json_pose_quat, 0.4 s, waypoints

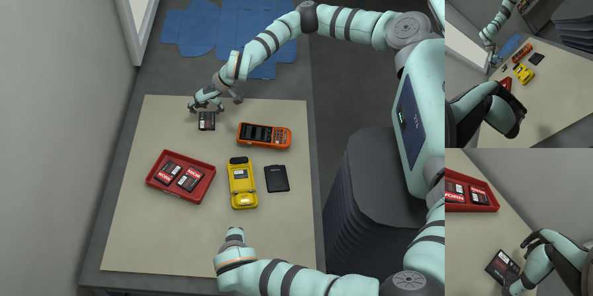R 597 -184 66, 1 2 -100, 100 6 1, 37, tips 13 5 96, 13 74 96, 5 37 62. L 479 271 121, 0 1 -100, -18 98 1, 0, tips 18 -37 68, 15 -40 104, 5 -37 62. Base. Camera 465 593 981, 7 -58 -81, -100 -7 -3
{"right": {"position": [0.597, -0.184, 0.066], "rotation": [0.003, -0.687, -0.727, -0.008], "gripper": 0.037, "thumb": [0.013, 0.005, 0.096], "index": [0.013, 0.074, 0.096], "middle": [0.005, 0.037, 0.062]}, "left": {"position": [0.479, 0.271, 0.121], "rotation": [0.001, 0.090, -0.996, -0.003], "gripper": 0.000, "thumb": [0.018, -0.037, 0.068], "index": [0.015, -0.040, 0.104], "middle": [0.005, -0.037, 0.062]}, "base": [0.000, 0.000, 0.000]}

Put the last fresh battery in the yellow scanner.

{"right": {"position": [0.596, -0.192, 0.057], "rotation": [0.003, -0.679, -0.734, 0.001], "thumb": [0.013, 0.005, 0.095], "index": [0.012, 0.073, 0.096], "middle": [0.005, 0.036, 0.062]}, "left": {"position": [0.479, 0.272, 0.120], "index": [0.014, -0.041, 0.105]}}
